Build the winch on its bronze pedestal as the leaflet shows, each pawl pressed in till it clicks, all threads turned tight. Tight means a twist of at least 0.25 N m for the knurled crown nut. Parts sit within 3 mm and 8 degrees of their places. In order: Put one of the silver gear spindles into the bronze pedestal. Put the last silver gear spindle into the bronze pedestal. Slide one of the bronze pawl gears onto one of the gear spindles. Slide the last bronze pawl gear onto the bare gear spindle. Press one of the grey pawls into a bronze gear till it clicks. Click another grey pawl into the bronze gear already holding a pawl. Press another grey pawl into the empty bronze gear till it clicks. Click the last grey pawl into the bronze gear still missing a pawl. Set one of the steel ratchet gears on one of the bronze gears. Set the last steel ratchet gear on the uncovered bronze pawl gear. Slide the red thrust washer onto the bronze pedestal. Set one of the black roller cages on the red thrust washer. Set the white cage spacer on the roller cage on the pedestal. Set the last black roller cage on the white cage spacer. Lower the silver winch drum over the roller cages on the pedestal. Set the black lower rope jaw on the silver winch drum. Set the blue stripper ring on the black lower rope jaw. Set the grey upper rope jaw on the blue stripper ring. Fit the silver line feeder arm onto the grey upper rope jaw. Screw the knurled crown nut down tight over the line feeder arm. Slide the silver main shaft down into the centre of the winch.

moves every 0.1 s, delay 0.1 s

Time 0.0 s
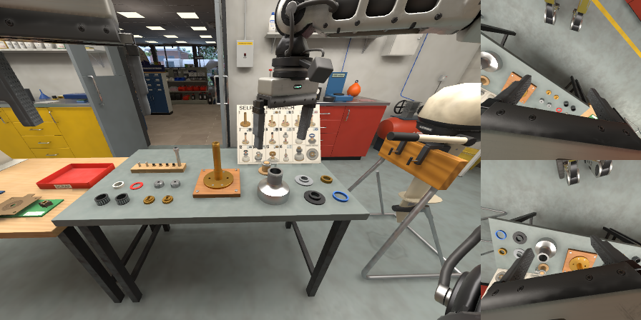C529 R523536335500600500410500456110e584487297 L451515305500600500410500456110e422478241 E474529

hold
R500497500 L500497500
R500490500e500491500 L500490500e500491500
R500483500e500482500 L500483500e500482500
R500481500e500479500 L500481500e499478500
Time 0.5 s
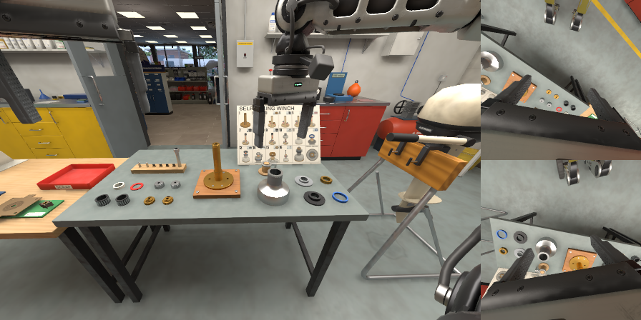C529 R523536335500600500410500456110e584488297 L451514305500600500410500456110e422479241 E474529

R500486500e500484500 L500486500e499483500
R500493500 L500493500e499492500
hold
hold
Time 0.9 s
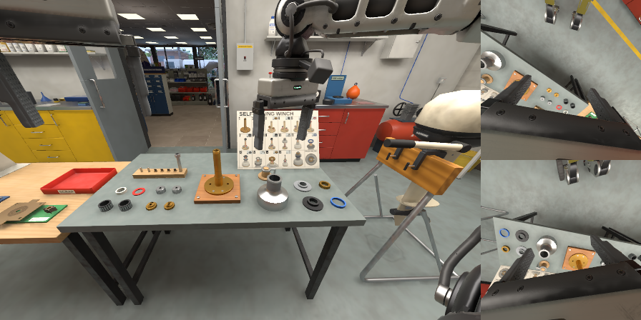C529 R523537335500600500410500456110e584487297 L451515305500600500410500456110e422478241 E474529

hold
hold
B503500499
B511500497
B524500494
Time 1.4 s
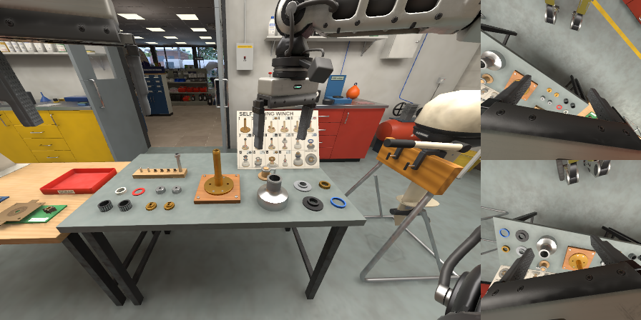C529 R523536335500600500410500456110e584487297 L451515305500600500410500456110e422478241 E474529

B537500491
B548499488
B556499486
B560499485
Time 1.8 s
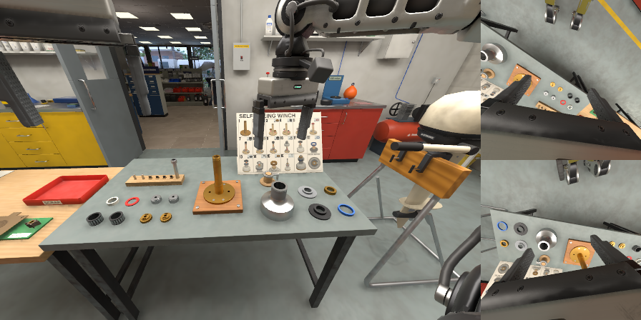C529 R523536335500600500410500456110e585487294 L451515305500600500410500456110e423478238 E474529

B561499485
B560499485
B555500486
B547500488
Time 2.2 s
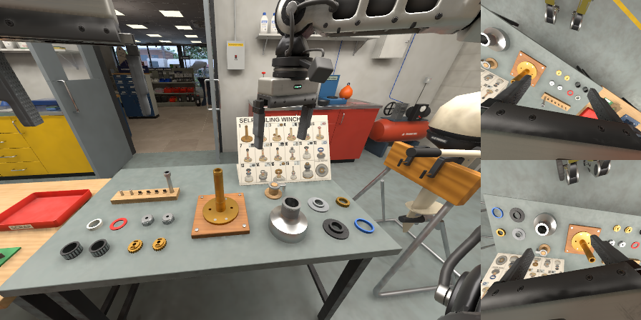C529 R523537335500600500410500456110e584487296 L451515305500600500410500456110e422478241 E474529

B536500491
B524499494
B510500497
B502500492
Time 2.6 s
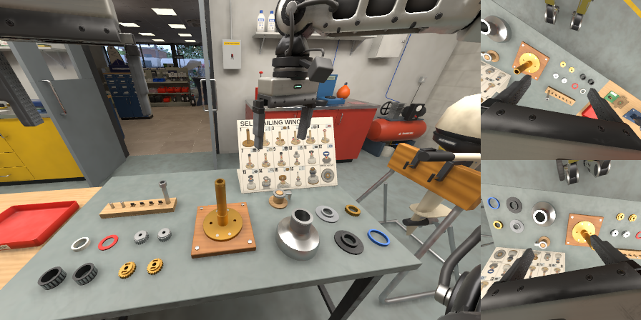C529 R523537335500600500410500456110e584487296 L451515305500600500410500456110e422478240 E474529

B501500478
R501500500 B505500461
B508500447
R501501501 B509499439
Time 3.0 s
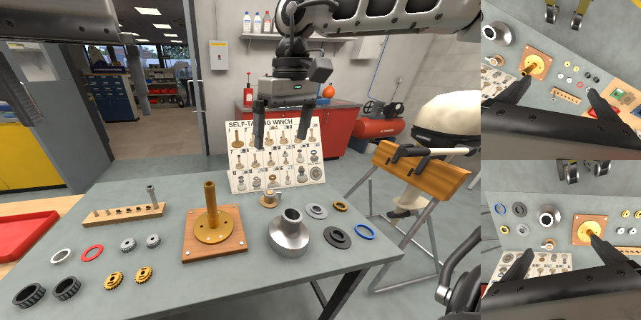C529 R523537335500600500410500456110e584487297 L451515305500600500410500456110e422478241 E474529

L501500500 B509499436
B508500440
B507500449
B505500462
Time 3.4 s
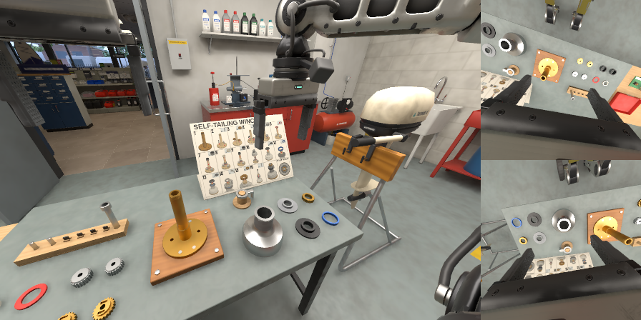C529 R523537335500600500410500456110e583487298 L452515305500600500410500456110e422478239 E474529

B503500479
hold
R498499499 L498500499
hold
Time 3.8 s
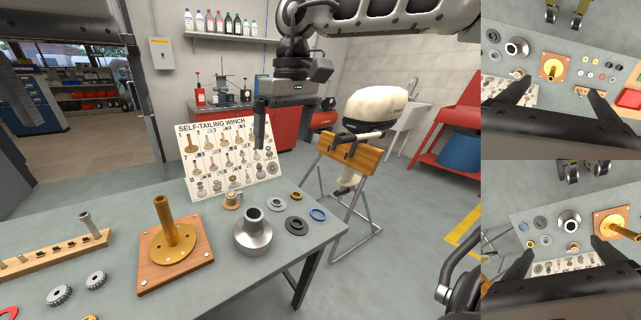C529 R523536335500600500410500456110e584487297 L451515305500600500410500456110e422478241 E474529

hold
hold
hold
hold
E509507
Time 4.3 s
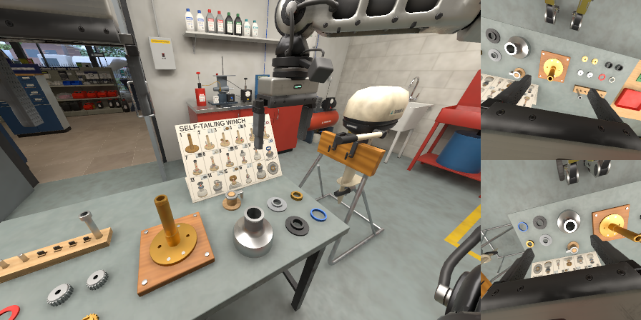C529 R523536335500600500410500456110e584487297 L451515305500600500410500456110e422478241 E474529

E532526
E562550
E585568
E589571
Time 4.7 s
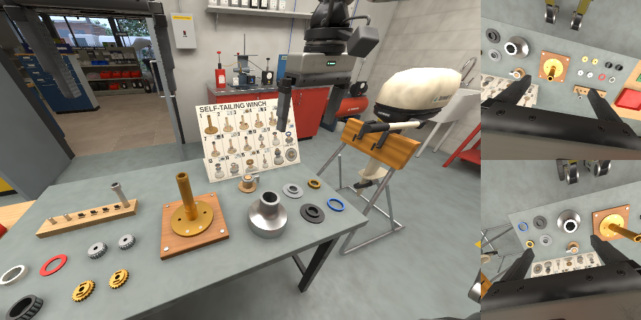C536 R539534331500600500405500470110e594484283 L464512312500600500405500470110e425475254 E483536

E571557
hold
hold
hold
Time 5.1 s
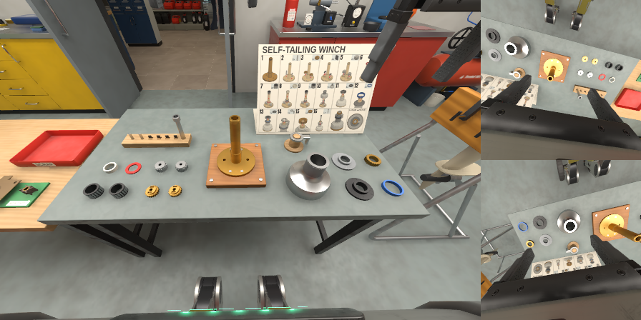C550 R567529318500600500400500499110e605479257 L489508321500600500400500499110e435471277 E499550

hold
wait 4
R501500500500501500500
R504499500501503500500
R508498499502506500500
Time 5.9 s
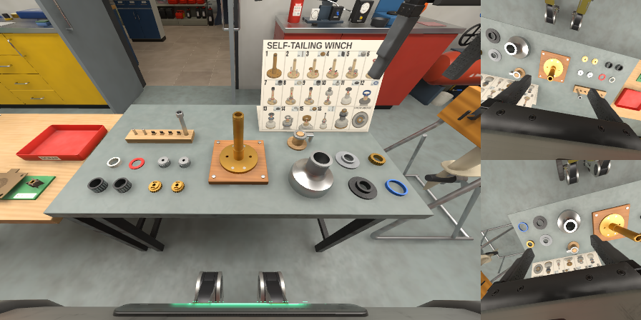C550 R568529317500600500400500501110e606479256 L490507321500600500400500500110e436470278 E500550

R510498498502508501500
R513498498502510501500e504500488
R516498498503512501500e504499485
R518498497504514501500e507501483
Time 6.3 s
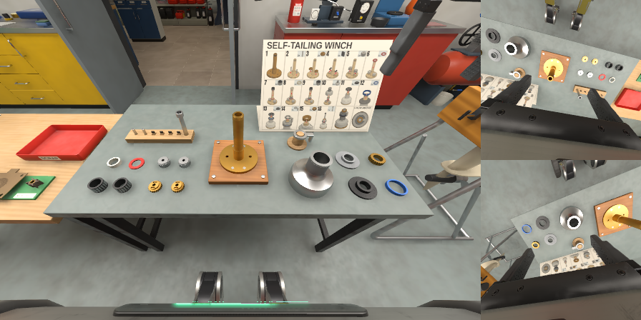C550 R573528316499600504401499514110e608480252 L490507322500600500400500500110e436470277 E500550

R520498496504516502500e509504482
R522499495504518503500e509506480
R522500494504519504500e510507478
R522501493504520505500e510509477
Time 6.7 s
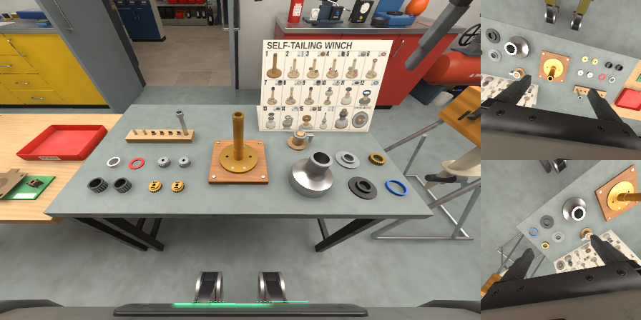C550 R582527314497599510408493538110e611481244 L490507322500600500400500500110e436470278 E500550

R523503493504522506500e511512477
R523505493504522507500e512514477
R521507493504522509500e512516477
R518509492504523510500e511519478
